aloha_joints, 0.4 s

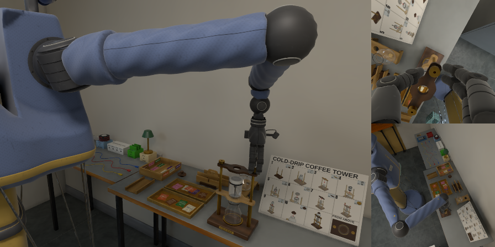R joints 110 63 -123 106 -73 4 -83, 690 -504 315, 1 0 -100, -83 -56 -1, 41, tips 0 -33 177, 15 31 178, -15 31 178. Torso joints 896. Base. Camera -183 -968 735, 68 69 -25, 71 -70 2
[1.918, 1.107, -2.145, 1.852, -1.274, 0.063, -1.453, 0.27, 0.000, -0.033, 0.177, 0.015, 0.031, 0.178, -0.015, 0.031, 0.178, 0.896, 0.000, 0.000, 0.000]

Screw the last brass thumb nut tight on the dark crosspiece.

[1.963, 1.095, -2.213, 1.859, -1.239, 0.076, -2.209, 0.19, 0.000, -0.027, 0.177, 0.015, 0.026, 0.178, -0.015, 0.026, 0.178, 0.896, 0.000, 0.000, 0.000]
